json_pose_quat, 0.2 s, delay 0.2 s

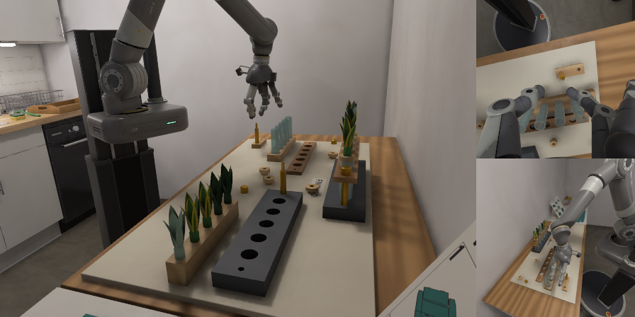R 213 434 162, -12 -4 -99, -26 96 -1, 41, tips 0 -33 176, 30 125 157, 0 31 178, -30 125 157. Camera 1143 -422 380, -74 60 -30, 64 77 -5
{"arm": {"position": [0.213, 0.434, 0.162], "rotation": [0.064, 0.132, -0.989, 0.012], "gripper": 0.041, "thumb": [0.000, -0.033, 0.176], "index": [0.030, 0.125, 0.157], "middle": [0.000, 0.031, 0.178], "ring": [-0.030, 0.125, 0.157]}}

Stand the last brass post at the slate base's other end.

{"arm": {"position": [0.193, 0.448, 0.142], "rotation": [0.068, 0.140, -0.988, 0.010], "thumb": [0.000, -0.033, 0.175], "index": [0.030, 0.125, 0.156], "ring": [-0.030, 0.124, 0.157]}}
